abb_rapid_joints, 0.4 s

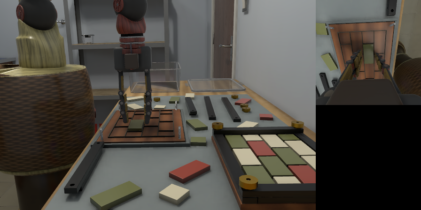R joints 58 13 34 106 0 27 50, 286 -402 59, 0 -1 -100, -95 31 -1, 44. Torso joints 255. Camera 140 -1132 268, 26 93 -24, 96 -28 -3
MoveAbsJ [57.6,13.2,33.8,105.7,0.1,26.7,50.1], vmax, fine, tool0;
g_MoveTo 43.9;
Set_torso [255.4];

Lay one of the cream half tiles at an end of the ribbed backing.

MoveAbsJ [48.7,7.5,33.2,110.3,-0.3,28.5,63.1], vmax, fine, tool0;
